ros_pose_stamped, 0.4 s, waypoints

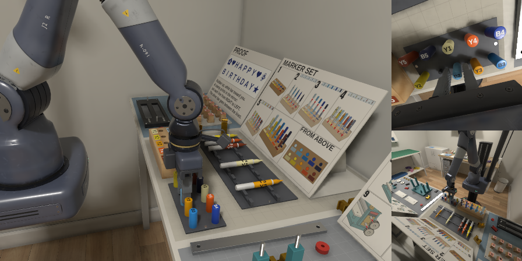R 391 -111 35, -1 0 -100, 0 -100 0, 26. Base. Camera 247 -653 441, 27 87 -41, 96 -29 2
pose: {position: {x: 0.3908, y: -0.1111, z: 0.0352}, orientation: {x: 1.000, y: -0.002, z: -0.006, w: 0.001}}
gripper: {position: 0.0263}
base: {forward: 0.0000, left: 0.0000, turn_left: 0.000}

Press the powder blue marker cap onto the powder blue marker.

pose: {position: {x: 0.3909, y: -0.1111, z: 0.0308}, orientation: {x: 1.000, y: -0.002, z: -0.002, w: -0.001}}
gripper: {position: 0.0003}
base: {forward: 0.0000, left: -0.0001, turn_left: 0.000}
